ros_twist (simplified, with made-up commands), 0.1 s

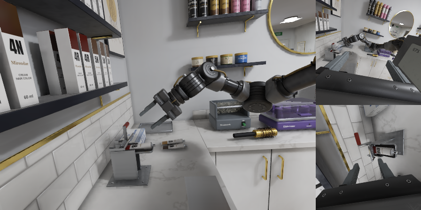R 662 -486 238, 82 0 -57, -57 -1 -82, 55. L 393 51 446, -10 -99 -7, -99 10 3, 110. Camera 571 107 414, 8 -98 -20, -99 -6 -9

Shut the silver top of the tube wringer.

right_twist: {linear: {x: -0.052, y: -0.002, z: 0.051}, angular: {x: 0.00, y: 0.00, z: 0.00}}
right_gripper: {position: 0.055}
left_twist: {linear: {x: 0.000, y: 0.000, z: 0.000}, angular: {x: 0.00, y: 0.00, z: 0.00}}
left_gripper: {position: 0.110}
